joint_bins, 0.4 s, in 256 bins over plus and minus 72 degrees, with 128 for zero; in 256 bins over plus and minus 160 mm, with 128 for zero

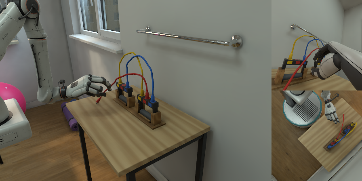R joints -28 45 138 100 -118 64, 583 15 133, 82 -26 -51, 31 -54 78, 34, tips 21 39 176, 34 94 178, 9 94 178, -14 57 94, -30 56 85. Torso joints 477. Base. Camera 113 -888 550, 55 74 -39, 79 -61 -4

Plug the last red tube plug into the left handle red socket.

114 122 128 118 145 73 64 128 128 128 128 128 128 128 128 128 128 128 128 128 128 128 128 128 128 128
